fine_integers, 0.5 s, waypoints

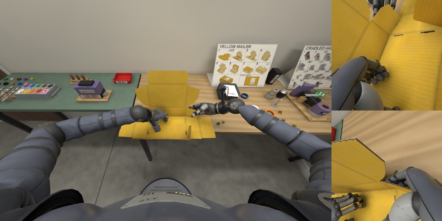R 509 -143 946, -20 92 -34, 82 -3 -57, 96, tips 15 -13 123, 21 97 126, 4 106 125, -12 106 121, -28 105 102. L 468 33 877, 0 0 -100, -70 72 0, 61, tips 15 -9 124, 21 -85 125, 5 -85 125, -13 -85 122, -27 -84 111. Base. Head 0 52. Camera 123 1 1453, 62 0 -79, 0 -100 0
50941,-14292,94592,-16451,-10448,-4654,9600,1486,-1253,12289,2143,9739,12603,417,10649,12504,-1205,10649,12122,-2822,10487,10192,46751,3313,87699,-11784,29094,-23,6134,1505,-857,12386,2114,-8527,12523,453,-8456,12490,-1257,-8512,12173,-2667,-8413,11056,0,0,0,16,9085

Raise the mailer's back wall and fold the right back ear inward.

51511,-12799,97293,-17348,-8286,-2709,8542,1496,-1177,12327,2072,9186,12751,432,10655,12519,-1186,10605,12157,-2823,10505,10163,46743,3593,86617,-11865,29176,401,6435,1512,-901,12463,2123,-8695,12542,392,-8953,12686,-1261,-8560,12172,-2768,-8718,10955,-3,0,-8,21,9081
